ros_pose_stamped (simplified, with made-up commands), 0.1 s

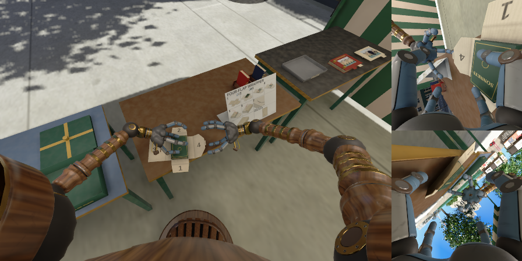R 611 -21 113, -17 95 -27, -5 27 96, 179, tips 0 -99 179, 99 0 179, 0 99 179, -100 0 179. L 581 141 109, 15 -86 -49, -76 21 -62, 132, tips 0 76 179, 75 0 179, 0 -75 179, -76 0 179. Base. Camera 107 7 948, 55 5 -84, 9 -100 0
right_pose: {position: {x: 0.6114, y: -0.0208, z: 0.1128}, orientation: {x: 0.069, y: -0.795, z: -0.600, w: 0.054}}
right_gripper: {position: 0.1793}
right_thumb: {thumb_x: 0.0000, thumb_y: -0.0994, thumb_z: 0.1787}
right_index: {index_x: 0.0994, index_y: 0.0000, index_z: 0.1787}
right_middle: {middle_x: 0.0000, middle_y: 0.0995, middle_z: 0.1790}
right_ring: {ring_x: -0.0998, ring_y: 0.0000, ring_z: 0.1789}
left_pose: {position: {x: 0.5810, y: 0.1406, z: 0.1088}, orientation: {x: 0.400, y: -0.764, z: 0.484, w: 0.152}}
left_gripper: {position: 0.1317}
left_thumb: {thumb_x: 0.0000, thumb_y: 0.0762, thumb_z: 0.1787}
left_index: {index_x: 0.0751, index_y: 0.0000, index_z: 0.1792}
left_middle: {middle_x: 0.0000, middle_y: -0.0751, middle_z: 0.1792}
left_ring: {ring_x: -0.0757, ring_y: -0.0001, ring_z: 0.1788}
base: {forward: 0.0000, left: 0.0000, turn_left: 0.000}

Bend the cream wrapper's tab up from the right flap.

right_pose: {position: {x: 0.6113, y: -0.0185, z: 0.1120}, orientation: {x: 0.069, y: -0.795, z: -0.600, w: 0.054}}
right_gripper: {position: 0.1791}
right_thumb: {thumb_x: 0.0000, thumb_y: -0.0995, thumb_z: 0.1787}
right_index: {index_x: 0.0993, index_y: 0.0000, index_z: 0.1787}
right_ring: {ring_x: -0.1000, ring_y: 0.0000, ring_z: 0.1789}
left_pose: {position: {x: 0.5814, y: 0.1370, z: 0.1090}, orientation: {x: 0.400, y: -0.764, z: 0.484, w: 0.152}}
left_gripper: {position: 0.1320}
left_thumb: {thumb_x: 0.0000, thumb_y: 0.0768, thumb_z: 0.1792}
left_index: {index_x: 0.0755, index_y: 0.0000, index_z: 0.1792}
left_middle: {middle_x: 0.0000, middle_y: -0.0755, middle_z: 0.1792}
left_ring: {ring_x: -0.0760, ring_y: -0.0001, ring_z: 0.1792}
